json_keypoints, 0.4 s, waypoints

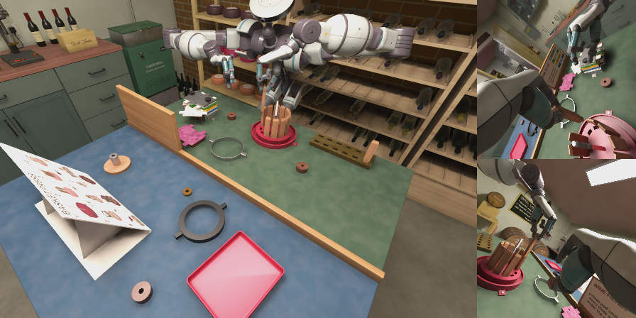R 653 107 195, 39 60 -70, 39 59 71, 24, tips 21 27 153, 22 89 154, 8 54 93. L 668 305 237, 29 8 -95, -64 76 -14, 0, tips 23 -44 153, 26 -69 155, 9 -56 79. Base. Camera 1450 779 660, -58 -45 -67, -62 79 1
{"right": {"points": [607.3, 35.1, 279.3, 645.0, 93.7, 179.2, 662.0, 119.5, 210.4], "thumb": [21.2, 27.1, 153.5], "index": [22.1, 88.5, 154.3], "middle": [8.4, 54.3, 93.0]}, "left": {"points": [632.6, 295.9, 351.6, 661.5, 312.8, 236.0, 674.3, 297.7, 238.7], "thumb": [23.1, -43.5, 152.5], "index": [26.2, -68.8, 155.1], "middle": [8.9, -55.8, 78.8]}, "base": [0.0, 0.0, 0.000]}

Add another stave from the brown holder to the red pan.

{"right": {"points": [607.9, 35.8, 278.9, 645.6, 94.5, 178.9, 662.5, 120.1, 209.7], "thumb": [21.5, 26.9, 153.2], "index": [22.1, 88.8, 154.5], "middle": [8.4, 54.3, 93.3]}, "left": {"points": [633.2, 297.7, 277.3, 662.4, 313.7, 161.6, 674.8, 298.3, 164.3], "thumb": [26.0, -60.4, 147.2], "index": [27.8, -51.8, 147.7], "middle": [9.0, -55.9, 78.9]}, "base": [0.0, 0.1, 0.000]}
